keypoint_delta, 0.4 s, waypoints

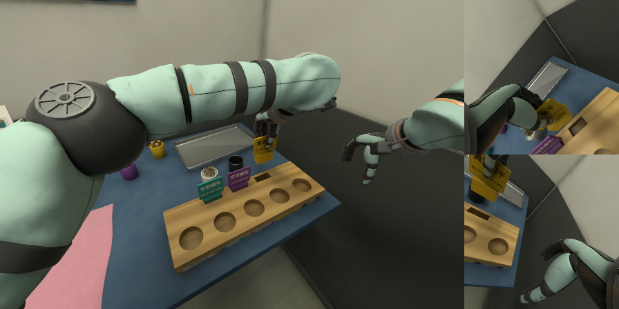R 285 271 294, 0 100 0, 5 0 100, 70, tips 12 -2 104, 18 80 105, 4 81 106. L 81 247 369, -1 100 -1, 47 -1 -88, 0, tips 13 -31 105, 19 -43 104, 4 -44 104. Base. Camera 412, -1 61 80, 100 2 0

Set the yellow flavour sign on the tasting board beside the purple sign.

R499500500501499504500499495t500500500i500500500m500501500 L504557504505499501500499508t500486495i498507497m499506498 B500500500
